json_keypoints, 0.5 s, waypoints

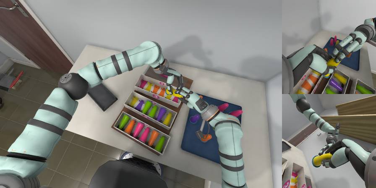R 491 -88 264, 42 66 -62, 32 54 78, 19, tips 13 23 105, 18 55 105, 3 54 105. L 510 -69 252, -61 -30 -73, -66 70 27, 24, tips 13 -21 104, 18 -56 105, 4 -58 104. Base. Camera 237 -29 760, 39 17 -91, 31 -95 -5
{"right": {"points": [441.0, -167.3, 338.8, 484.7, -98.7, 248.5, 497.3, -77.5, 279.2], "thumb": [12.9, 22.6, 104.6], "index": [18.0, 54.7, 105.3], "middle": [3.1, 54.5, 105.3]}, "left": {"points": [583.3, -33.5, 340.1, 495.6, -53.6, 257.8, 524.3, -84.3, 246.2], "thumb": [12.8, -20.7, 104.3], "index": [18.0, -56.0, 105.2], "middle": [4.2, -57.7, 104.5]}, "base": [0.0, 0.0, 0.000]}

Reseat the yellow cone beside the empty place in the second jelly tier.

{"right": {"points": [441.3, -167.0, 338.1, 487.7, -93.7, 254.4, 494.8, -81.7, 271.9], "thumb": [13.9, 35.2, 100.5], "index": [17.0, 48.5, 103.3], "middle": [3.5, 51.5, 103.7]}, "left": {"points": [583.3, -33.6, 340.3, 500.3, -58.8, 256.0, 519.4, -79.2, 248.3], "thumb": [13.6, -32.9, 101.4], "index": [17.5, -48.7, 103.3], "middle": [4.3, -53.8, 103.0]}, "base": [0.1, -0.1, 0.000]}
